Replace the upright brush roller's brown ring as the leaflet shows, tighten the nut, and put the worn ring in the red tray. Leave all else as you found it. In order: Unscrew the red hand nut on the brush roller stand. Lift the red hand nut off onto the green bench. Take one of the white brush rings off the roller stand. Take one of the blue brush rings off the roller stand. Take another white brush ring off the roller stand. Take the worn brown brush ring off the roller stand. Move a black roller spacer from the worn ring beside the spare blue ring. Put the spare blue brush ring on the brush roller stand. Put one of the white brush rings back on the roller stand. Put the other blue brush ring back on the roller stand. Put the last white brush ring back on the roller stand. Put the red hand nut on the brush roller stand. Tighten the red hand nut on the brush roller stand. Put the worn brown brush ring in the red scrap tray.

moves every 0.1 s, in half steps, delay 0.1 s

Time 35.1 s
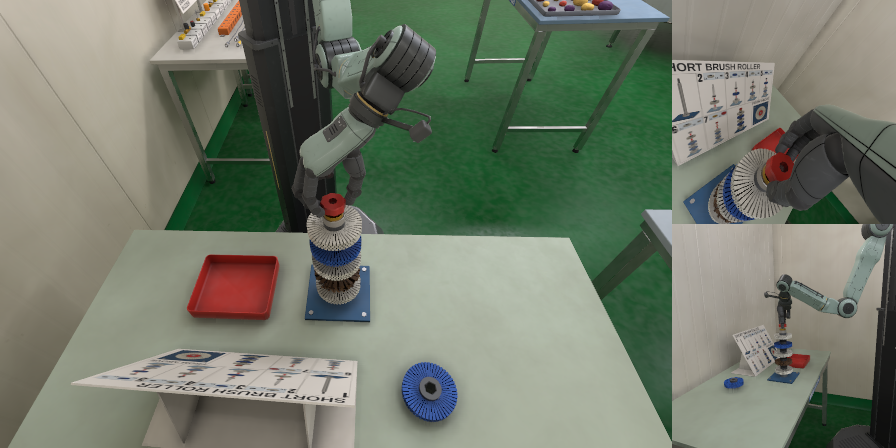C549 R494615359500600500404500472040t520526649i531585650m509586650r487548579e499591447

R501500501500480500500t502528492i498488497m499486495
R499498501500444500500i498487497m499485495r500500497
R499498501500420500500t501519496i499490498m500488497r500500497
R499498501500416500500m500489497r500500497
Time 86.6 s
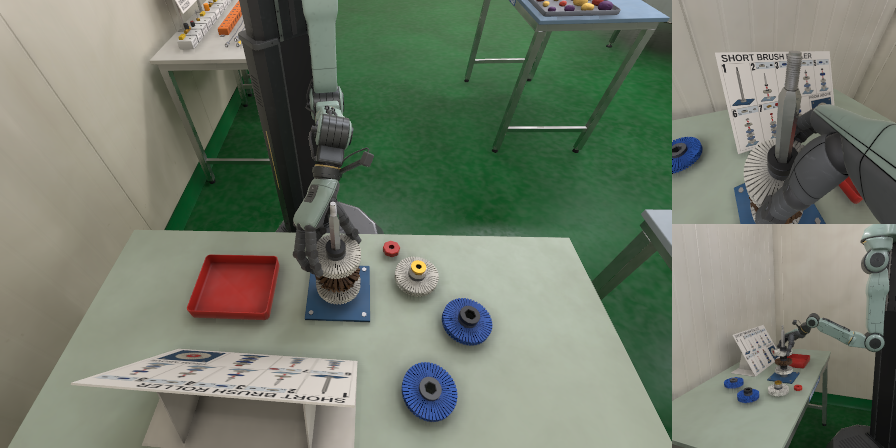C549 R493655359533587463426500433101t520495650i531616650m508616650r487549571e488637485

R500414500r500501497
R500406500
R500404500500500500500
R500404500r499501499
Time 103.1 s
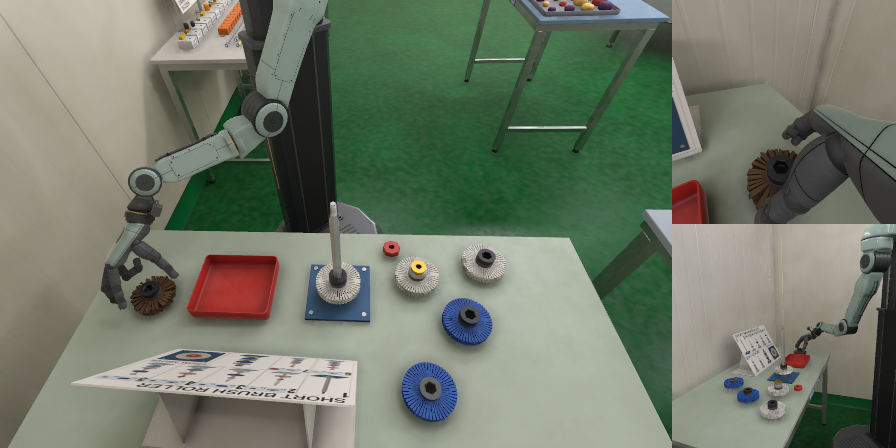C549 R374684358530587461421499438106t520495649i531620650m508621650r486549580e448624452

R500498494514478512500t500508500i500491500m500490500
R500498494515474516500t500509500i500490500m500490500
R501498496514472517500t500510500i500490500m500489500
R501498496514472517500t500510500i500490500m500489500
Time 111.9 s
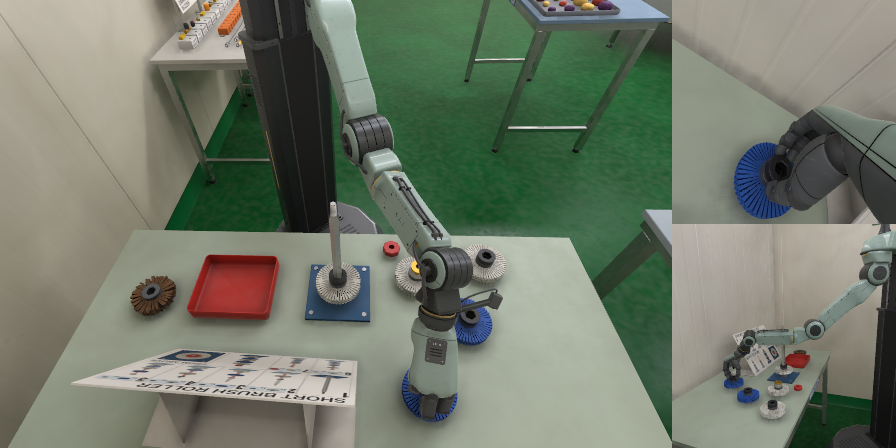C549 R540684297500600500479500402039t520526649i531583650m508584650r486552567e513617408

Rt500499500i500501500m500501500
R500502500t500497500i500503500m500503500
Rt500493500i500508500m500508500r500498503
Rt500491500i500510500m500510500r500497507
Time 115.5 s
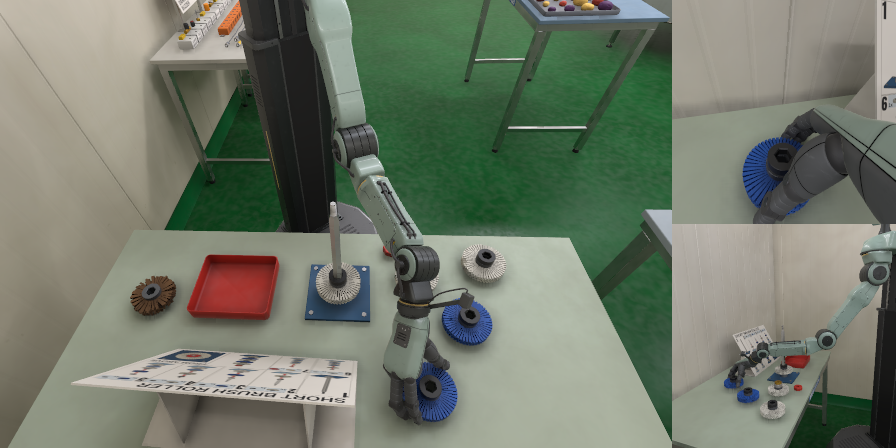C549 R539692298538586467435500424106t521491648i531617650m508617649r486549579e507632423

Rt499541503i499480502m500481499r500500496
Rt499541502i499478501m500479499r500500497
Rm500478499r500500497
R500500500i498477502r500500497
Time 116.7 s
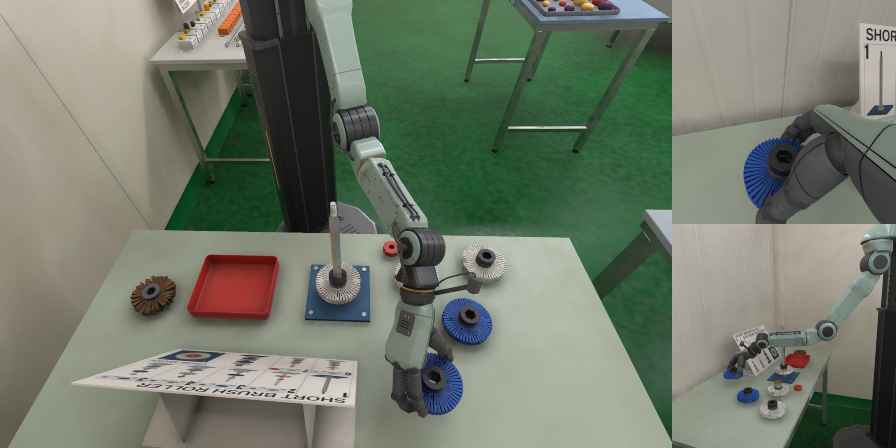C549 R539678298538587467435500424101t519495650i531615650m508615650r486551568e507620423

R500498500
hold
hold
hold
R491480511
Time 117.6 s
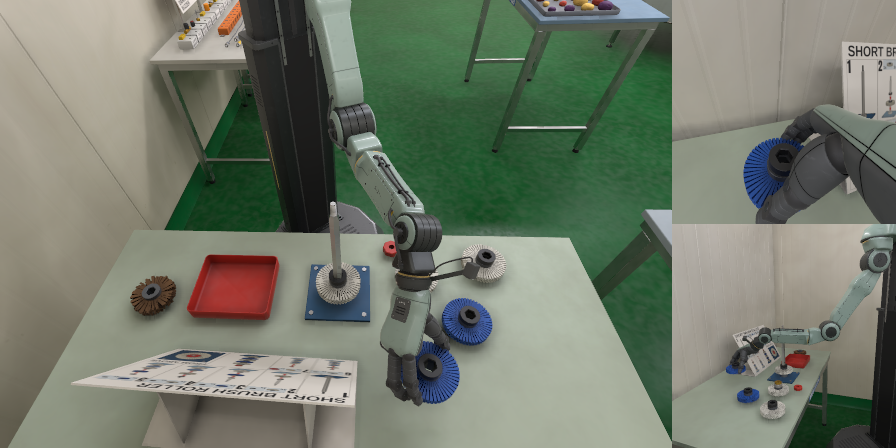C549 R536670302538587467434500425101t519495650i531615650m508615650r486551568e505621429

R465422545
R464418546501502499500
R464416549503502500500
R464416549501502501500
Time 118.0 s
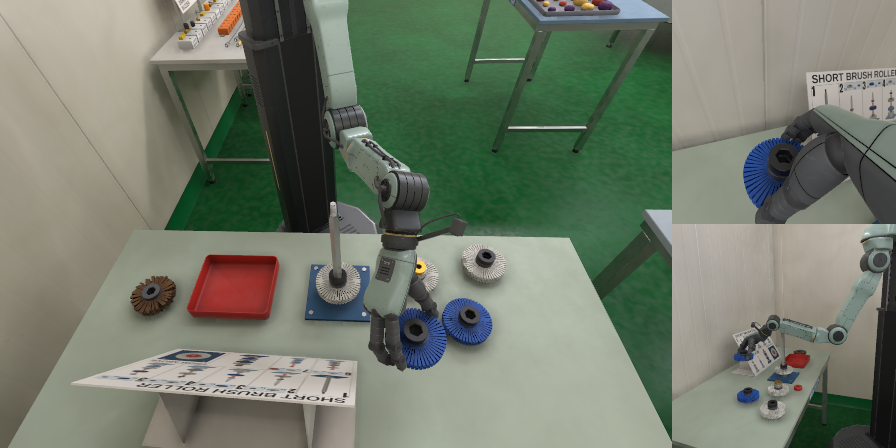C549 R528653312537586466432500426101t520495650i531615650m508615650r486551568e501627437

R463418548500504500500
R463418548
R463416548503502500500t503538502m499480499
R464416549503502500500
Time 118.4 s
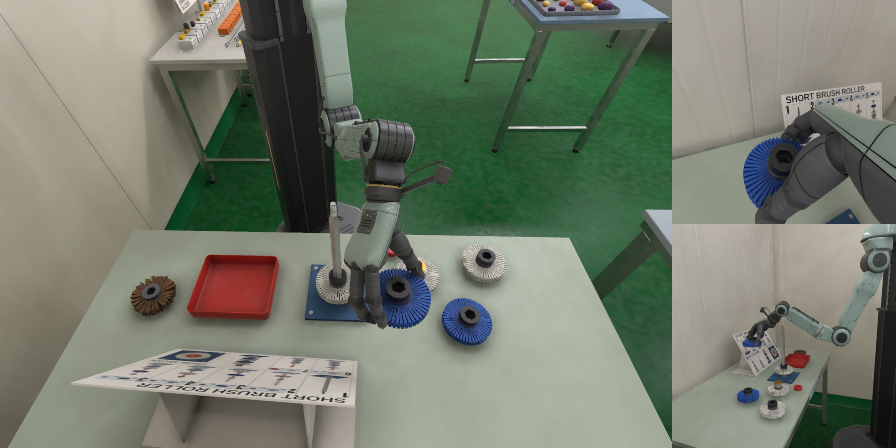C549 R520634323536586464431499428101t520495650i531615650m508615650r486551568e498629441

R463416548501504501500
R461418549501504501500
R461420552
R455430557503502500500t501537502
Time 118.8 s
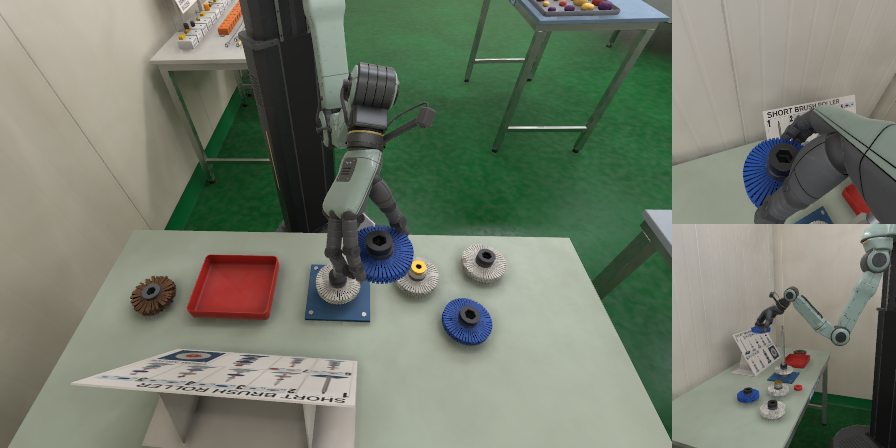C549 R512616334535586464429499430101t521495650i531615650m508615650r486551568e497628440

R450444566503504500500
R445470573501504501500
R442494576501504501500
R451510564
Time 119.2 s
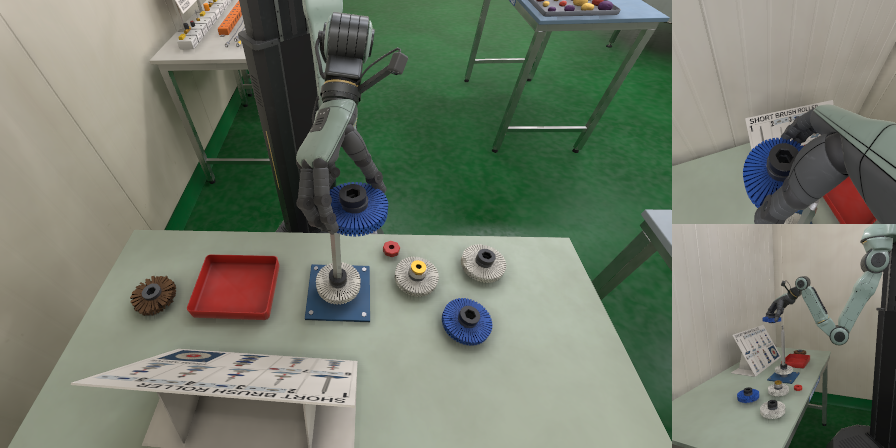C549 R501604349534586463427499432101t521495650i531615650m508615650r486551568e494629441

R465514545501502499500
R481512524
hold
R499502501501500501500t500536502
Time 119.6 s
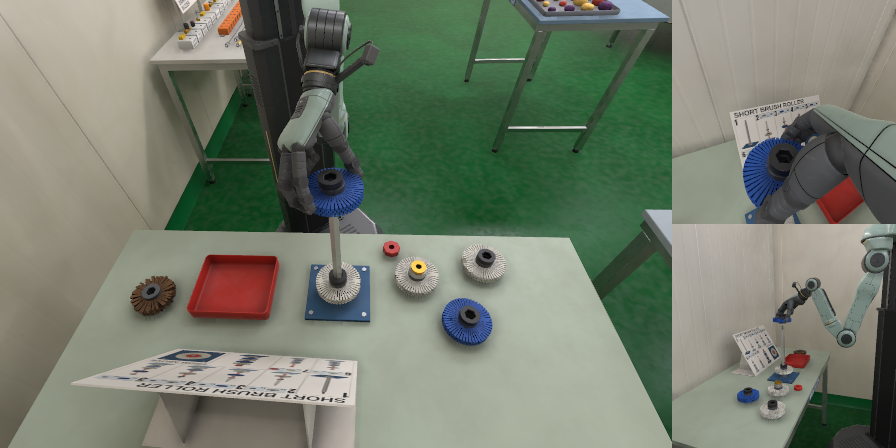C549 R493606359534586462426500433101t521495650i531615650m508615650r486551568e491632449

hold
hold
R500510500
R501526499500502500500
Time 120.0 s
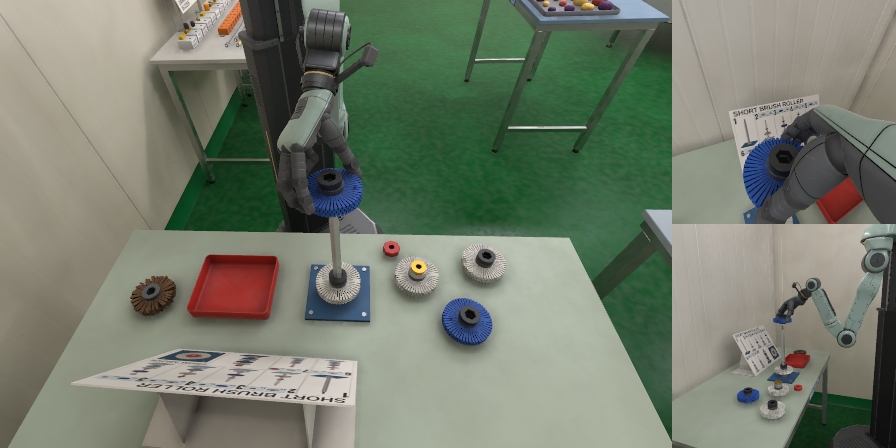C549 R493607359534587463426500433101t520495650i531615650m508615650r486551568e490632449

R501536499
R500538500500502500500
R499536501
R499536501
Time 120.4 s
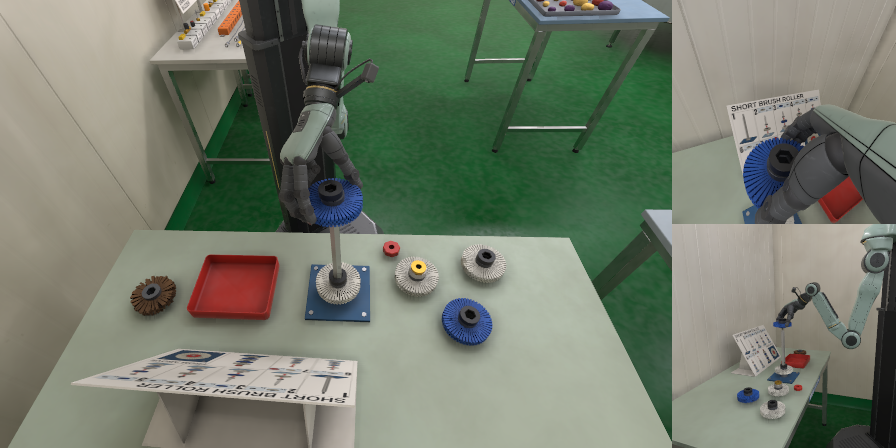C549 R493614359533587463425500434101t520495650i531615650m508615650r486551568e490634456

R500538500
R500538500t501535502m500481499
R500538500
R500536500
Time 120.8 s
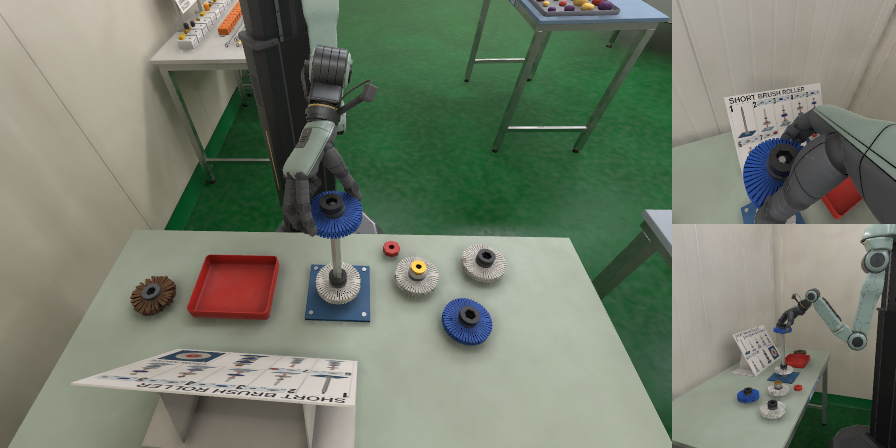C549 R493623359533587463425500434101t520494649i531615650m508615650r486551568e490636464

R500536500
R499538501t501534503
R499546501
R500560500
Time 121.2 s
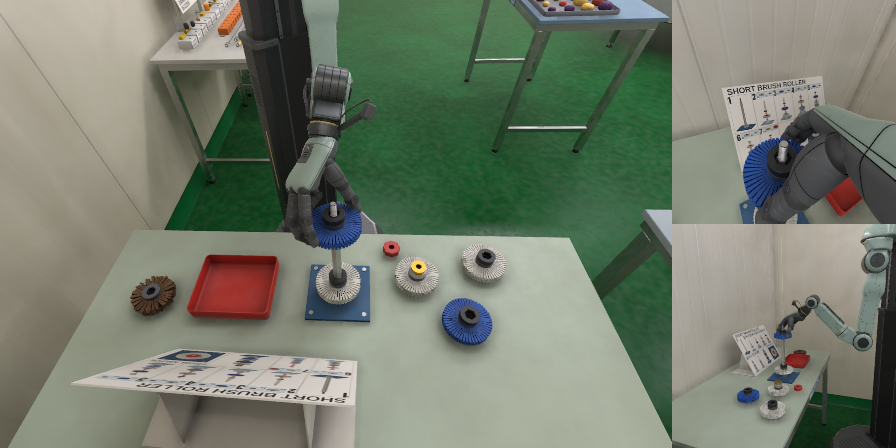C549 R493631359533587463425500434101t520494649i531615650m508615650r486551568e489637471

R500574500
R501586501
R501590501
R499592501
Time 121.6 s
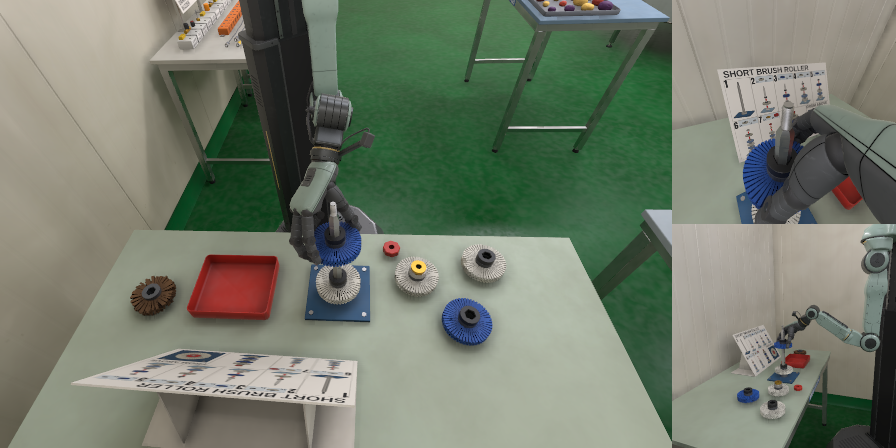C549 R493647359533587463425500434102t519494649i531614650m508615650r486551568e488637480

R499584501
R500574500t501531503i499482501m500484499
R500554500t500514502i499492501m500493500
R499538501t500499500i500501500m500500501
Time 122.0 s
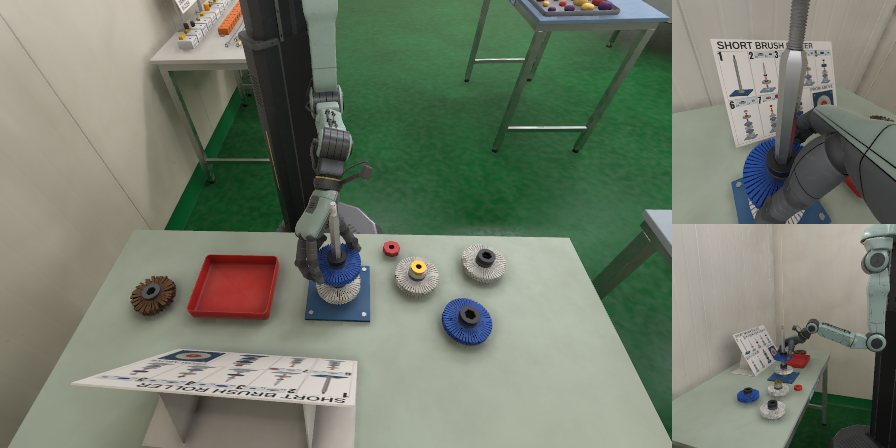C549 R493666359533587463425500434102t519494649i531614650m508615650r486551568e488637487

R499520501m500501500
Ri500501500
Rt500501500i500501500m500501499
Rt499500500i500502500m500502500
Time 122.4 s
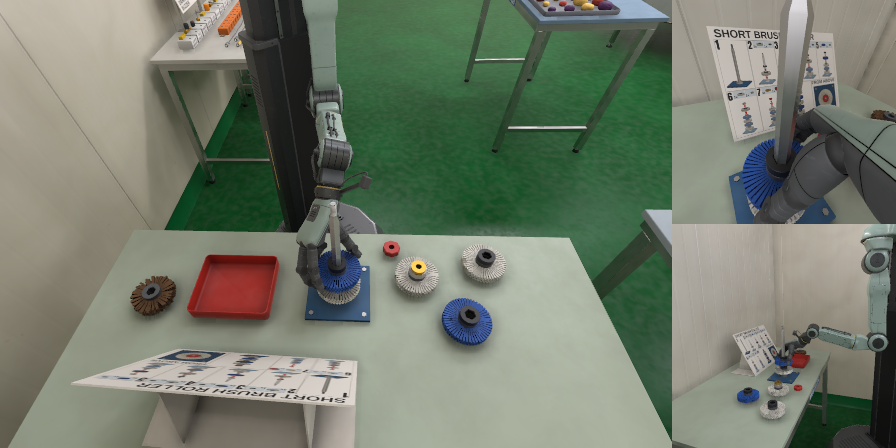C549 R493671359533587463425500434107t520490649i531616650m508616650r486551568e488637488

Rt499498499i500506500m500507500r500499502
Rt499497499i500505500m500509500r500498506
Rt500497499i500504499m500506500r500499506
Ri500503500r500499507
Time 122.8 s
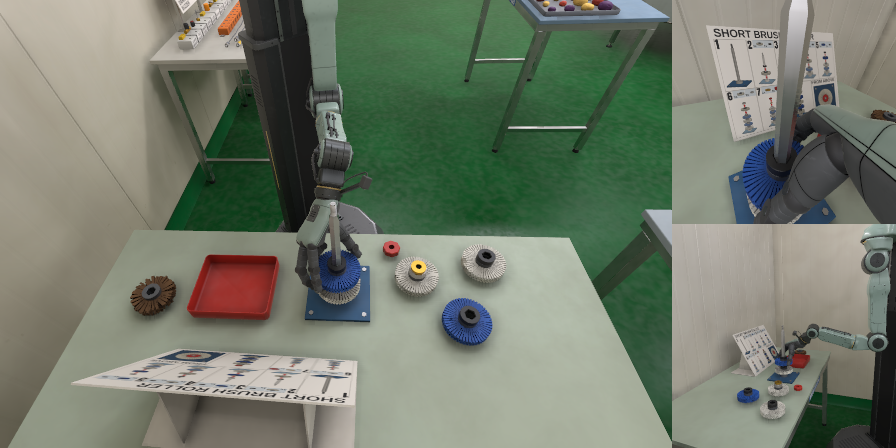C549 R493671359533587463425500434115t519489648i531622650m508623650r486550570e487637488

R501500499r500499506
hold
R500500500r500500503
R496484507r500500501
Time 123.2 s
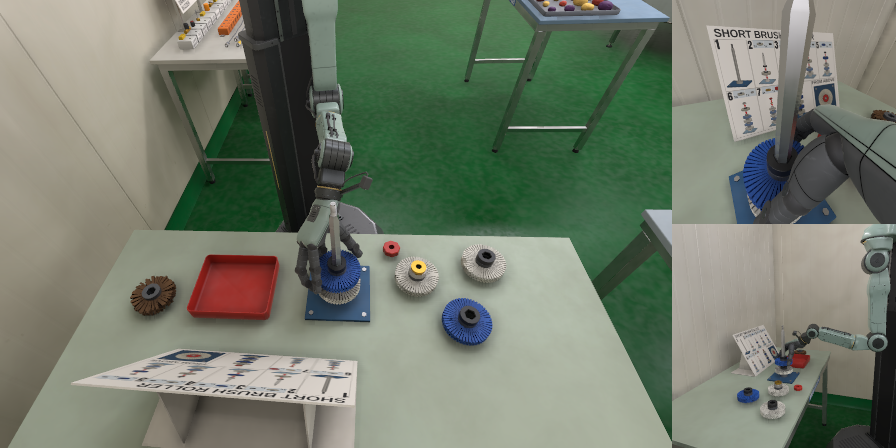C549 R493671359533587463425500434115t519487647i531625649m508626650r486549578e487637488

R488464514
R486438517
R487414513
R493402507
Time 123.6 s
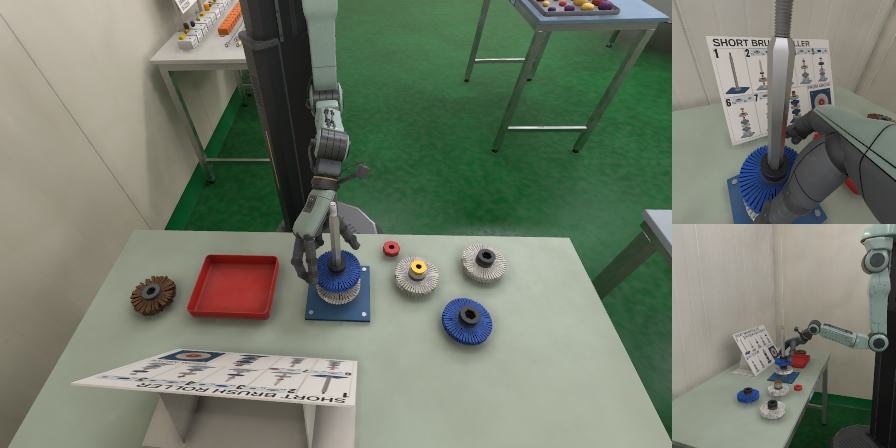C549 R491663361533586462425500434115t520487647i531624650m508626650r486549579e488637489

R499398501
R500396500
R500396500
R501394499
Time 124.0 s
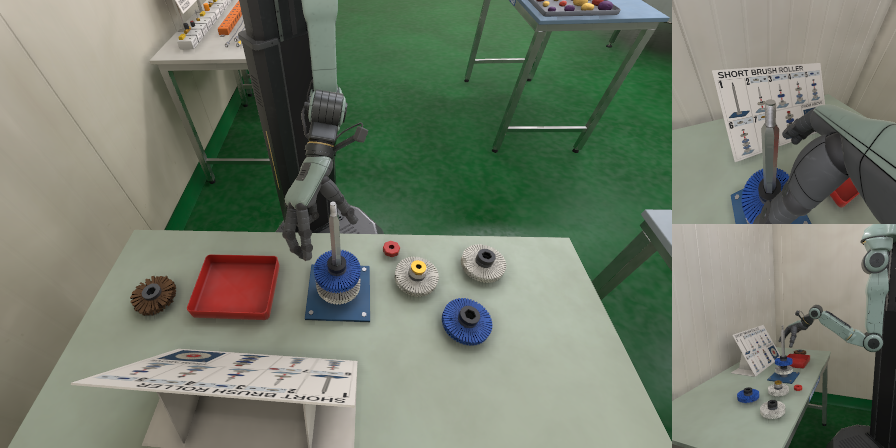C549 R490641363533586462425500434115t520487647i531624650m508626650r486549579e488637482

R501394499
R510402496
R523412492
R547434485500498500500
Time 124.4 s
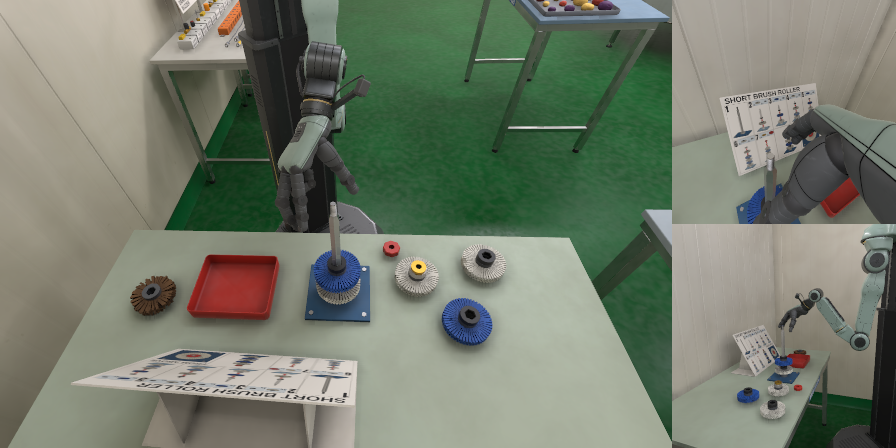C549 R491618362533586462425500434115t520487647i531624650m508626650r486549579e489636464

R574460478500496500500
R591486479503496500500
R598506483503496500500
R595526494500496500500
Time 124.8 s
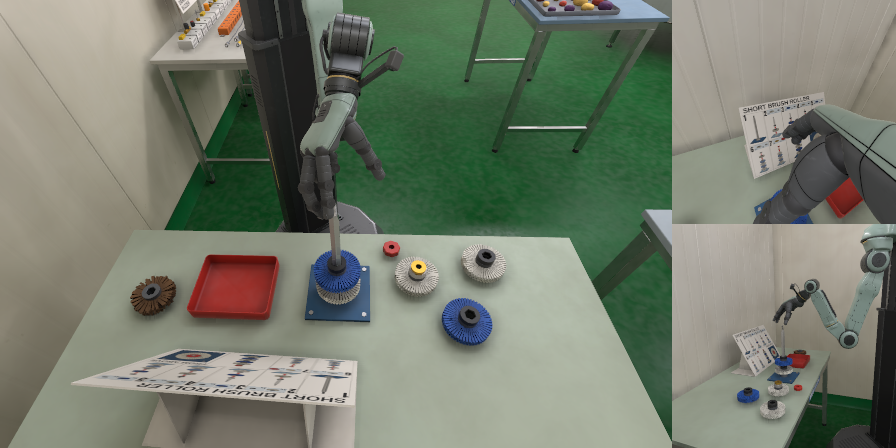C549 R505609358533587463426500433115t520487647i531624650m508626650r486549579e495632450

R589546508499496499500
R580560519499494499500
R573566526
R569570528499496499500
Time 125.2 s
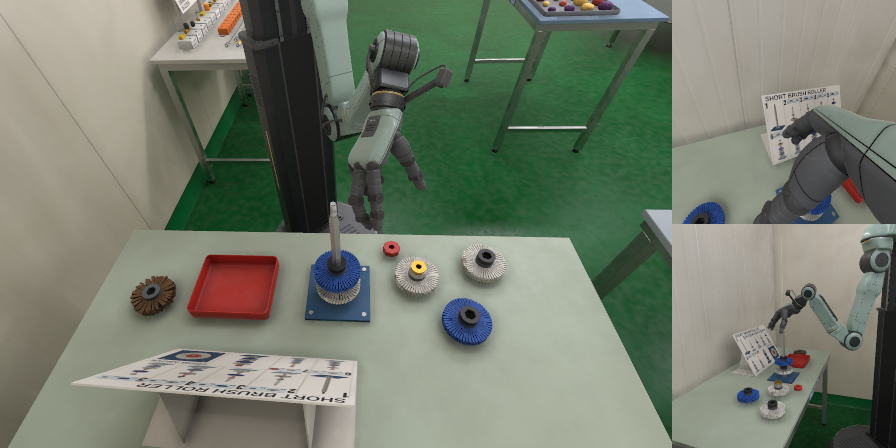C549 R526618359534587464428500431115t520487647i531624650m508626650r486549579e500634457

R569572528500496497500
R569572531501496499500
R569570531500496500500
R567570529499496499500
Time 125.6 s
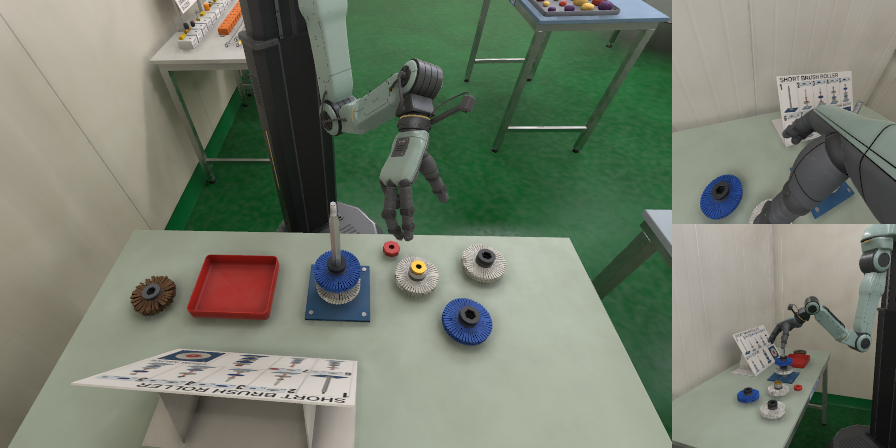C549 R541634366535587465429500429115t520487647i531624650m508626650r486549579e498636467

R569572531501496499500
R570570529501496499500
R569570528501496499500
R567570529501496499500
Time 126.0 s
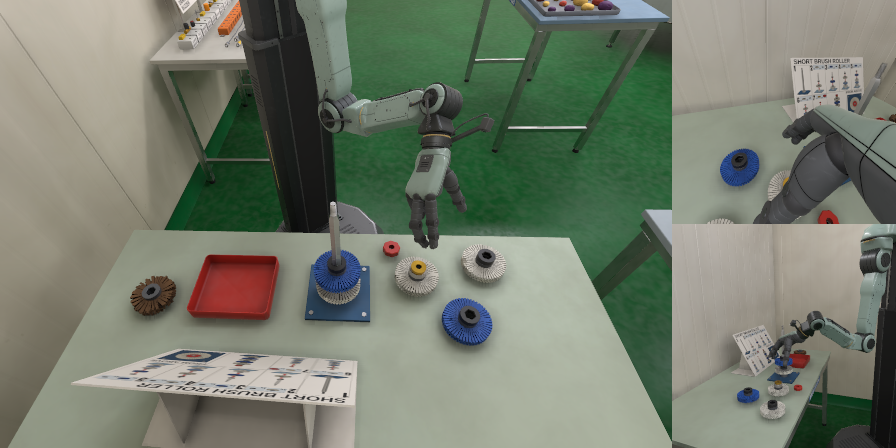C549 R557650372536587465431499428115t520487647i531624650m508626650r486549579e497636471

R569570531501496499500
R567570529500496500500
R566566528499494499500
R555554522
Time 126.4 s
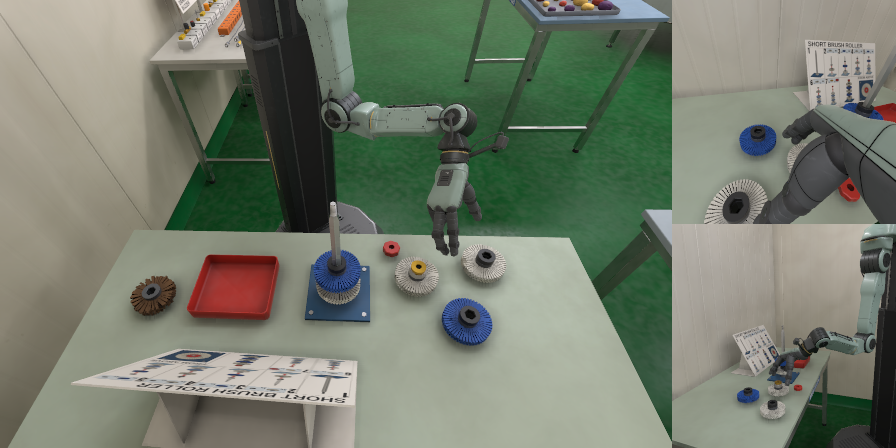C549 R572666379536587466433499426115t520487647i531624650m508626650r486549579e500636472

R539540518501498499500
R521522510
hold
hold
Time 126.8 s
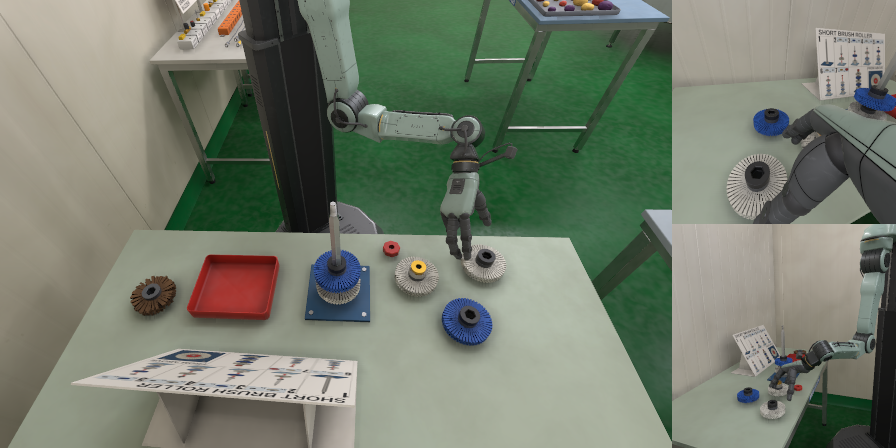C549 R582675383537587467434499425115t520487647i531624650m508626650r486549579e504635471

hold
hold
R509514492
R517528483
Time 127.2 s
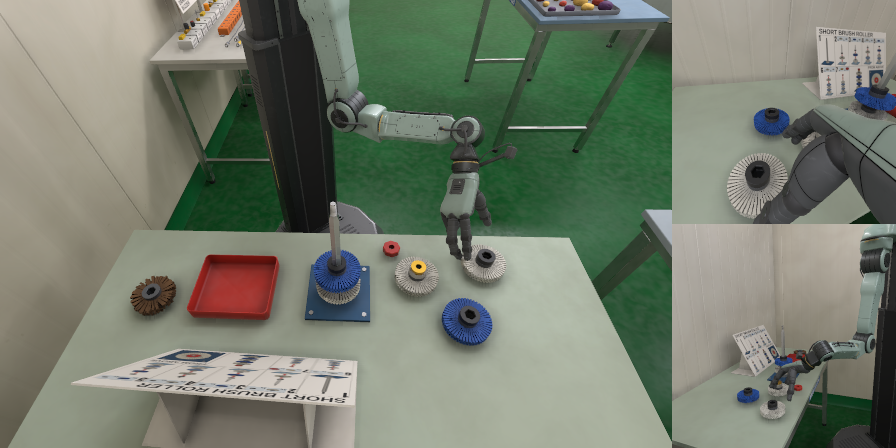C549 R582675383538587467434500425115t520487647i531624650m508626650r486549579e504635471

R524540479
R526548478
R521546482
R516538487t500507501i500499500m500498499
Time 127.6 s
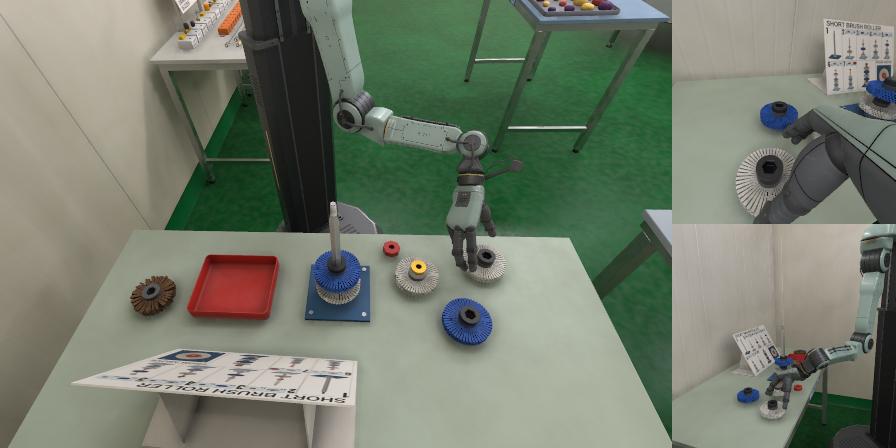C549 R587684378538587467434500425115t520487647i531624650m508626650r486549579e509634468

R509534492t500510501i500495500m500495499
R506528494i500493500m500492500
R503516497t500505501i500494499
Rt500501501i500505499m500494501
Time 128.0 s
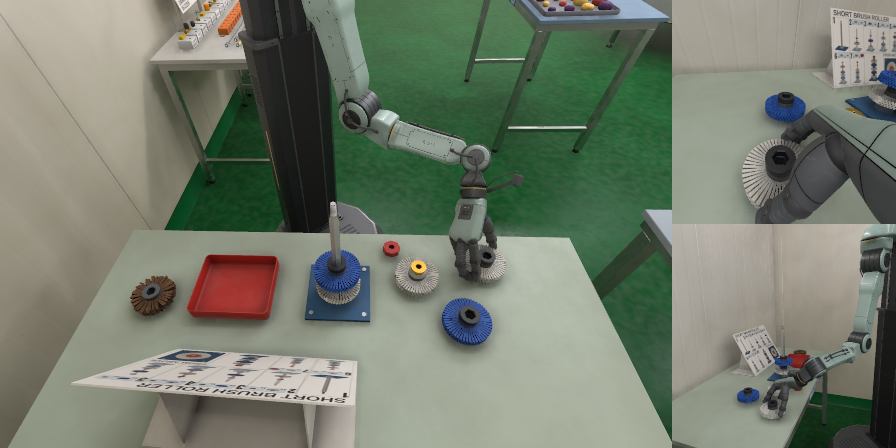C549 R589692376538586467434500425106t520495648i531618651m508620649r486549579e512633465

Rt500510501i500501500m500497500
Rt500526501i499492502m500490500r500500497
Rt501539500i499482503m499483500
Rt502544498i499481502m499479499r500500496
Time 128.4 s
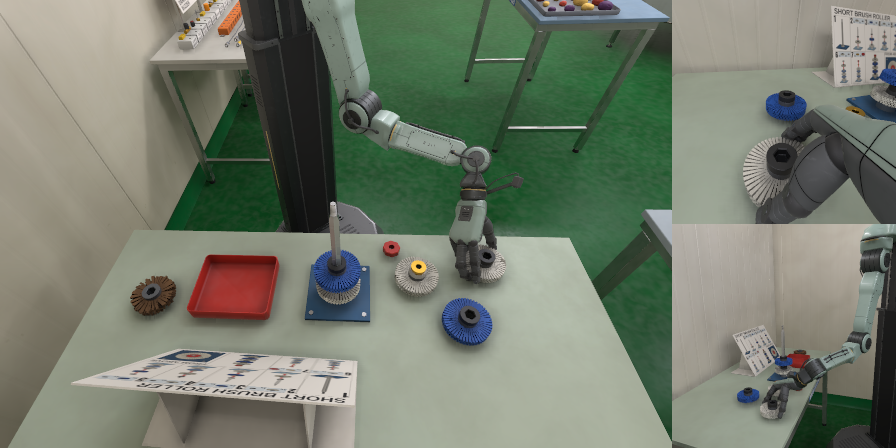C549 R589692376538587467434500425103t520497649i531619651m508617650r486549579e512633465

Rt502542498i499483502m500481499r500500497
Rt501540499i499484502m500482499r500500497
R500496500t501536499i499486502r500500497
R500476500t500533500m499482500r500501497
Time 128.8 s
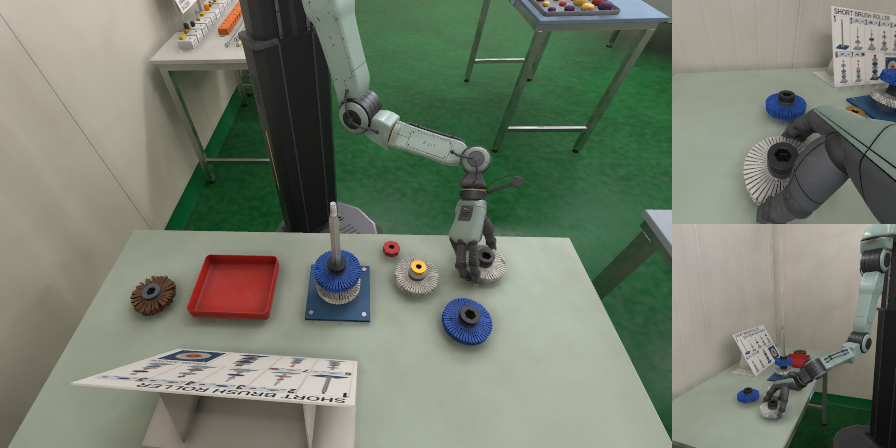C549 R589692376538587467434500425100t520499649i531619651m509618650r487549574e512633465

R499452499t500532500i499487502m499483500r500501497
R483430494t500531500r500501497
R465416487i500488502r500501497
R447414479500502500500
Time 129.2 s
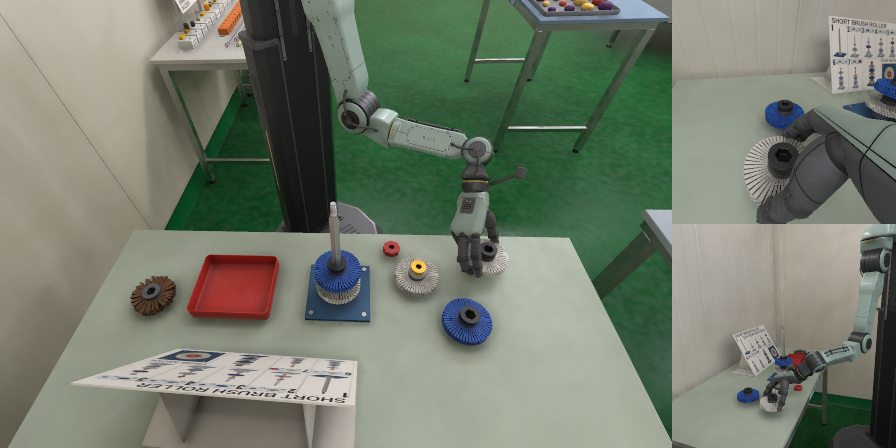C549 R588683376538587467434500425100t520499649i530619651m508618650r486550570e511633466

R434422475t500529500m500484500r500501498
R431426472500504500500r500501499
R430426474i500489502
R431426475499504501500t499528500m500485500
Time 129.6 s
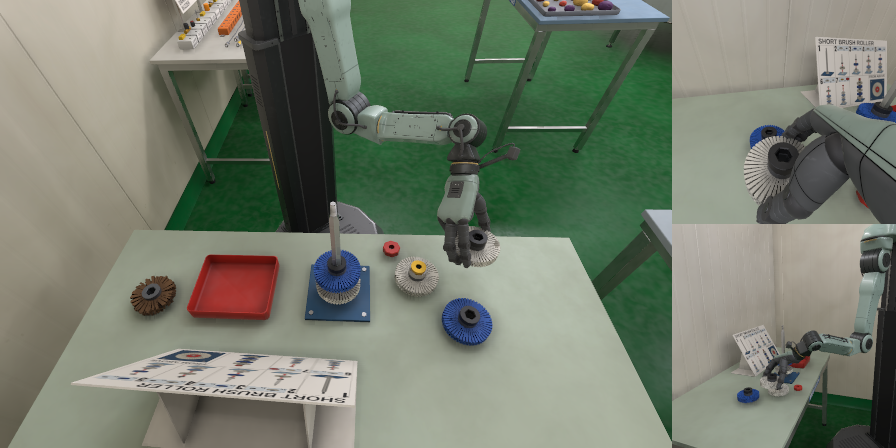C549 R574665371537587467433501426100t520499649i530619651m508618650r486551567e504635467

R431426475499504501500
R430426474t500526501i500490502
R431426472500504500500
R432426474m499486500
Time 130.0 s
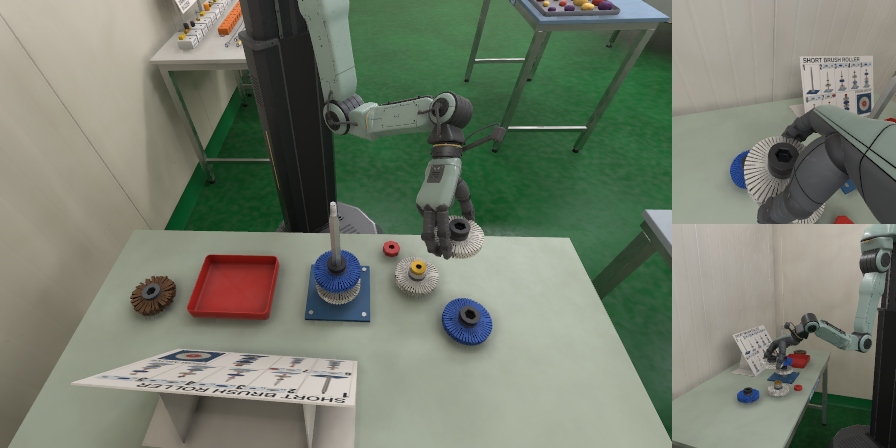C549 R558648365537587466432500427101t519499649i531619651m509618650r486551567e501635467

R431426475499504501500m499485500
R431426475499504501500t501528500i500489502
R431424475500504500500
R428426475
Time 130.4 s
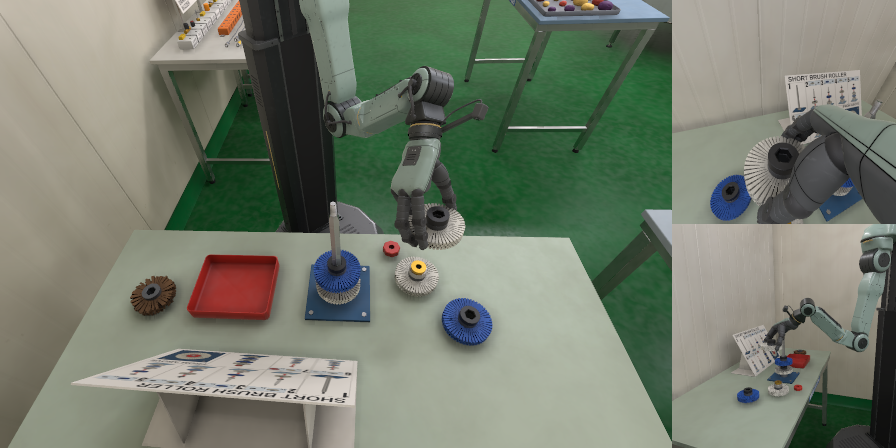C549 R543632360536586465430500428101t519498649i531619651m508618650r486551567e501634462

R427428476500504503500
R422436483500504503500
R417442489500504500500t501526501i500490502
R409452499500504500500t501525501m500486500
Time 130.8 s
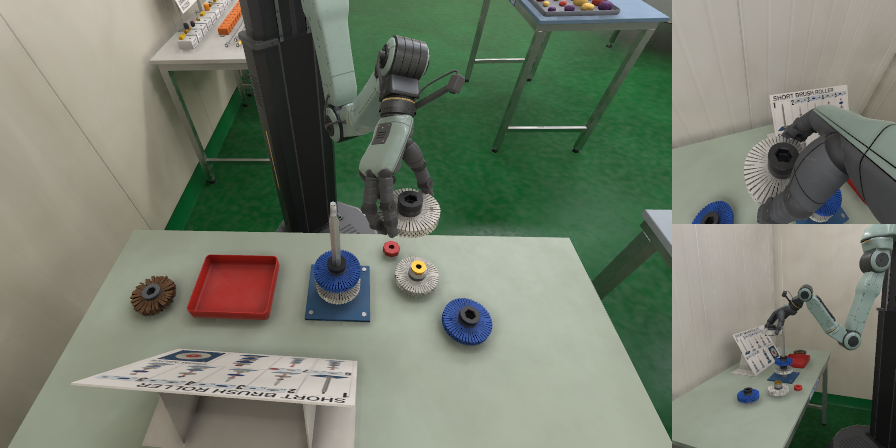C549 R526616355535587464428500430101t519499649i531619651m508618650r486551567e501632452

R404462507499504501500
R404474513499504501500
R406484519
R426492519500502500500
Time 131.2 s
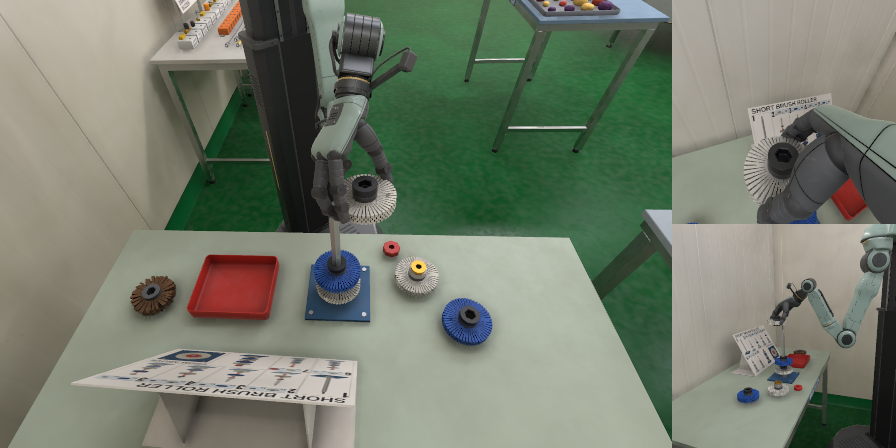C549 R505608356534586463427500432101t519498649i531619651m509618650r486551567e495631448

R450498515
R477502508501502501500
R494500503
hold
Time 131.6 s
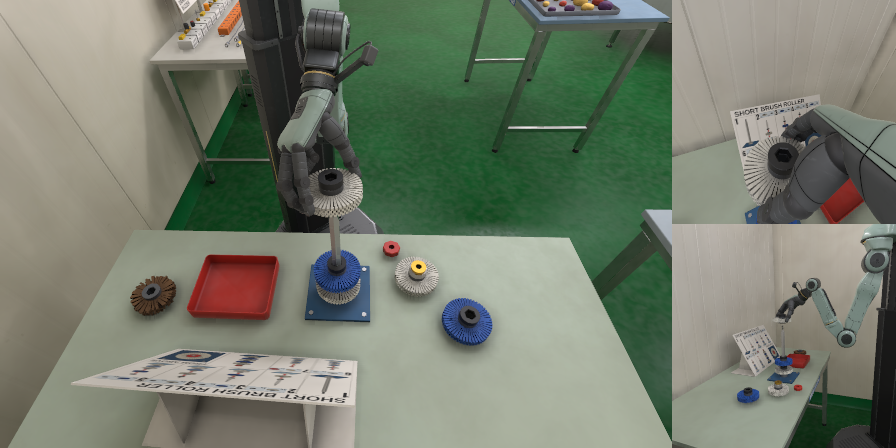C549 R493607359534586463426500432101t519498649i531619651m509618650r486551567e490632449

hold
R500520500500502500500
R503540500
R503548500
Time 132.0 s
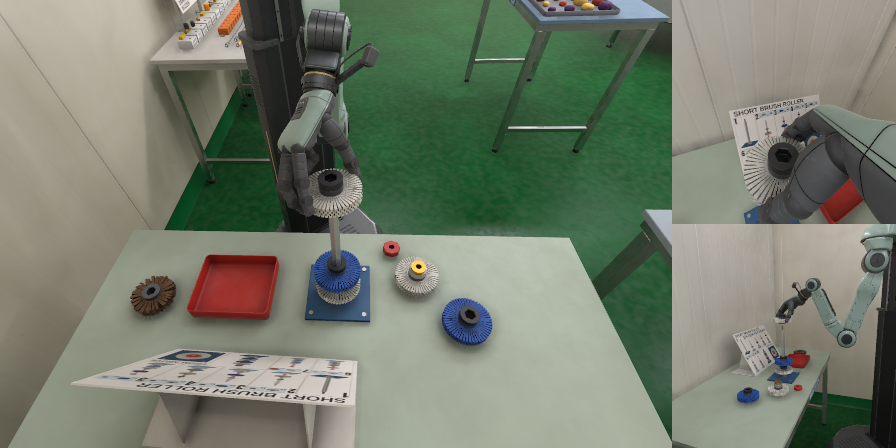C549 R493608359534587463426500433101t519498649i531619651m509618650r486551567e490633451

R501550501
R499552501
R499554501
R500552500
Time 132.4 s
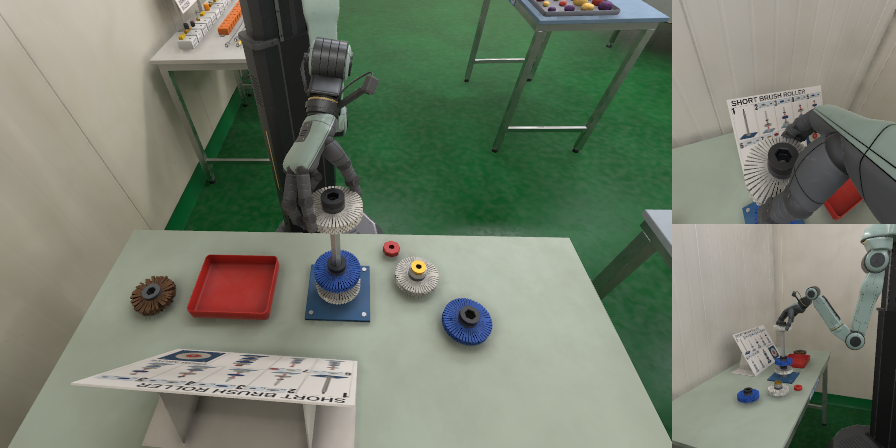C549 R494620359533587463426500433101t519498649i531618651m508618649r486551567e490635462

R500554500
R500562500
R500572500
R500578500
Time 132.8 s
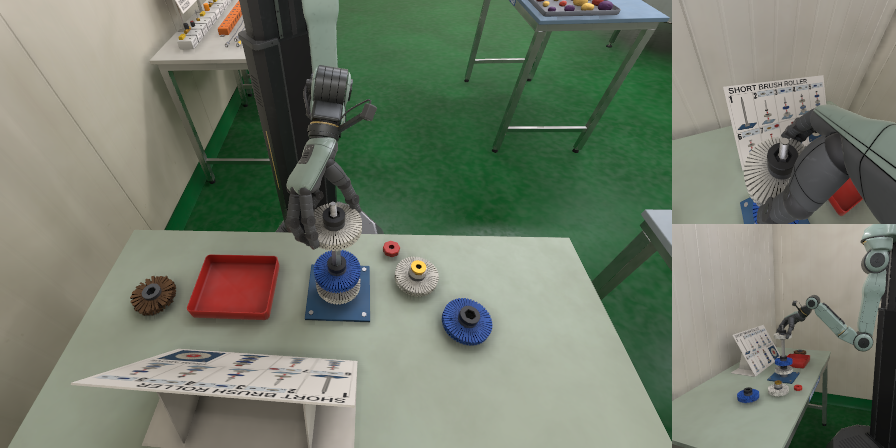C549 R494633359534587463426500433101t519498649i531618651m508618650r486551567e489637472

R500584500
R500576500t502526501i499491502m499486501
R500566500t502519501i499493501m499490500
R500548500t501506501i500498501m500496501
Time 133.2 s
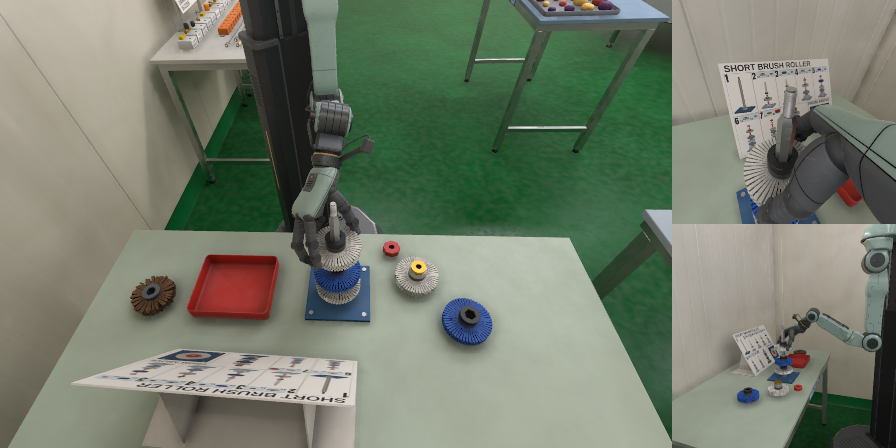C549 R494650359534587463426500433101t519498649i531619651m508618650r486551567e488637482

R500532500t499500500i501500500m501500500
R500514500t499499500i501500500m501501500
hold
Rt500500501i500501500m500501500
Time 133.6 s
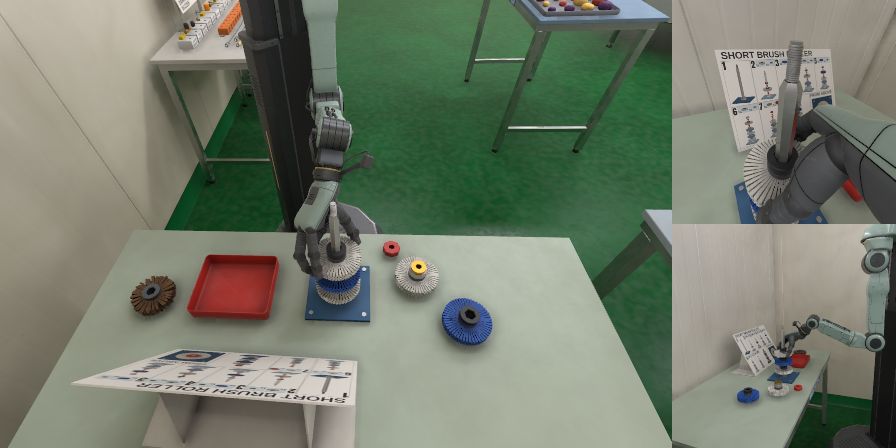C549 R494658359534587463426500433105t519495648i531620651m508619650r486551567e488637485

Rt500498501i500503500m500503500
Rt501494499i499503499m500507500r500499503
Rt501492498i499503499m500506500r500499506
Rt500494499m500503500r500499506
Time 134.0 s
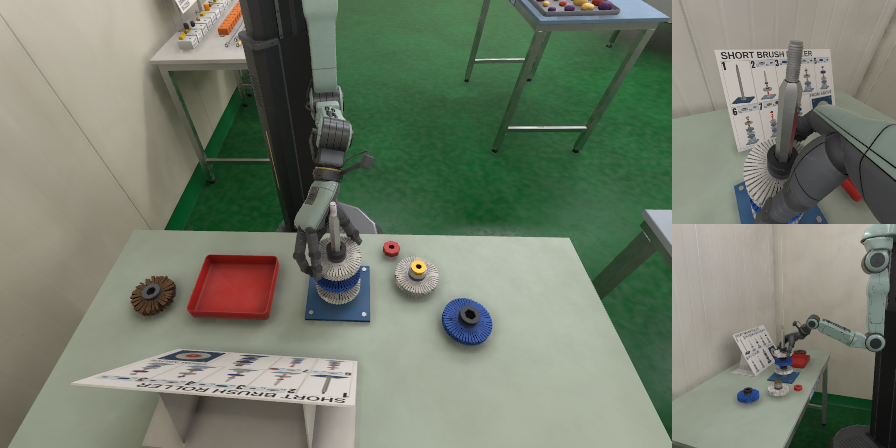C549 R494658359533587463426500433111t519492649i531622650m509623650r486551568e488637485

Ri500505499r500499507
Ri500503499r500499506
Rr500499505
R499496501
